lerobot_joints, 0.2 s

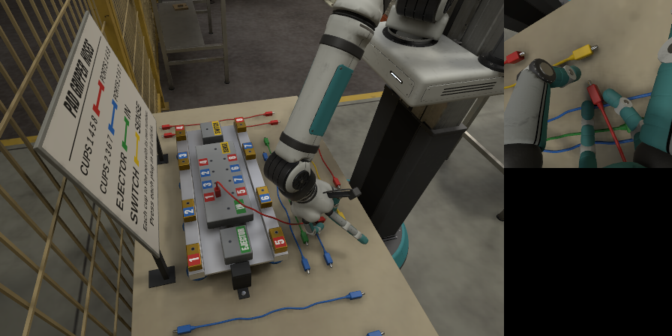R joints -37 60 87 16 61 14, 394 331 30, -50 -9 -86, 84 19 -51, 40, tips 0 -27 147, 112 -37 130, 17 23 147, -17 22 147, -113 -37 129. Torso joints 806. Base. Camera 678 719 668, -16 -67 -73, -97 23 1
{"j1.pos": -37.4, "j2.pos": 59.8, "j3.pos": 87.4, "j4.pos": 15.6, "j5.pos": 61.1, "j6.pos": 14.3, "grip.pos": 25, "thumb_x.pos": 0.0, "thumb_y.pos": -27.4, "thumb_z.pos": 147.0, "index_x.pos": 112.3, "index_y.pos": -36.8, "index_z.pos": 129.5, "middle_x.pos": 16.7, "middle_y.pos": 22.8, "middle_z.pos": 146.6, "ring_x.pos": -16.7, "ring_y.pos": 22.4, "ring_z.pos": 146.8, "little_x.pos": -113.1, "little_y.pos": -37.0, "little_z.pos": 128.8, "t1.pos": 806.2, "forward.pos": 0.0, "left.pos": 0.0, "turn_left.pos": 0.0}

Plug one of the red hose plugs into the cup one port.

{"j1.pos": -37.3, "j2.pos": 60.3, "j3.pos": 86.6, "j4.pos": 15.4, "j5.pos": 61.3, "j6.pos": 14.3, "grip.pos": 19, "thumb_x.pos": 0.0, "thumb_y.pos": -21.5, "thumb_z.pos": 147.0, "index_x.pos": 112.6, "index_y.pos": -36.9, "index_z.pos": 129.3, "middle_x.pos": 14.1, "middle_y.pos": 19.2, "middle_z.pos": 146.6, "ring_x.pos": -13.2, "ring_y.pos": 18.4, "ring_z.pos": 146.8, "little_x.pos": -113.4, "little_y.pos": -37.1, "little_z.pos": 128.6, "t1.pos": 806.2, "forward.pos": -0.2, "left.pos": -0.1, "turn_left.pos": 0.0}
